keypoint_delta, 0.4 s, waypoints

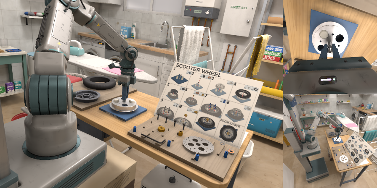R -43 403 1010, -1 100 0, 28 0 96, 15. Base. Camera 482, 4 35 94, 99 -10 0

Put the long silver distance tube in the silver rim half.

R499510499506501514497501486 B500500500
